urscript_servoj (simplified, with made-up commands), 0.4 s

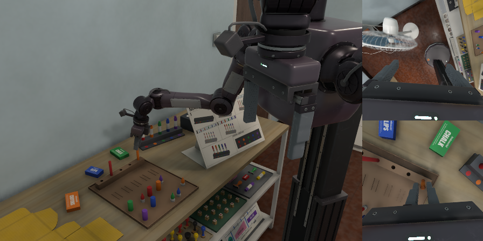R joints 6 21 35 72 -52 -71 46, 446 -530 910, 17 -10 -98, -51 -86 0, 18. L joints -2 144 19 105 -84 55 119, 397 345 1416, 0 0 -100, 0 -100 0, 110. Torso joints 922. Base. Camera 670 701 1647, -30 -84 -44, -94 34 -1
right: servoj([0.1017, 0.3728, 0.6080, 1.2636, -0.9025, -1.2335, 0.7970])
right: rq_move(213)
left: servoj([-0.0332, 2.5144, 0.3250, 1.8329, -1.4647, 0.9655, 2.0723])
left: rq_move(0)
set_torso([0.922])
set_base([0.000, 0.000, 0.0000])

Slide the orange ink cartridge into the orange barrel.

right: servoj([0.1058, 0.3659, 0.6234, 1.2763, -0.9199, -1.2494, 0.8009])
right: rq_move(255)
set_base([0.000, 0.000, -0.0003])
